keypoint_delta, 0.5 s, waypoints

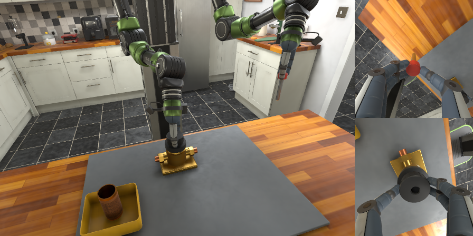R -31 420 555, 0 100 9, 0 -9 100, 50, tips 0 -33 145, 12 34 146, -12 34 146. L 363 257 687, 3 100 4, -52 5 -85, 19, tips 0 19 145, 12 -17 146, -12 -17 146. Base. Camera 551, -3 53 85, 100 5 0

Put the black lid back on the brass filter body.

R491502507466499535569502436t500525493i500478495m500477495 L500499499507500513492501488t500478491i500520491m500518492 B500500500
